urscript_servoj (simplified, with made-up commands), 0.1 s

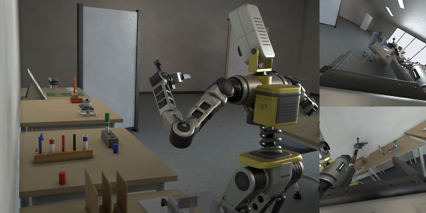R joints 17 62 10 105 -34 80 -37, 372 -253 363, 8 99 -7, 94 -10 -32, 110. L joints -34 54 64 135 -42 58 -22, 308 261 374, 53 -85 -7, -79 -52 32, 110. Torso joints 402. Base. Camera -1035 1243 547, 82 -54 -18, -55 -84 4
right: servoj([0.2963, 1.0746, 0.1804, 1.8383, -0.5976, 1.3926, -0.6407])
right: rq_move(0)
left: servoj([-0.5938, 0.9449, 1.1243, 2.3519, -0.7262, 1.0080, -0.3893])
left: rq_move(0)
set_torso([0.402])
set_base([0.000, 0.000, 0.0000])

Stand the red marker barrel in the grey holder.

right: servoj([0.2985, 1.0742, 0.1782, 1.8386, -0.5975, 1.3925, -0.6406])
left: servoj([-0.5946, 0.9423, 1.1276, 2.3539, -0.7269, 1.0085, -0.3874])
set_base([0.033, -0.001, -0.0913])
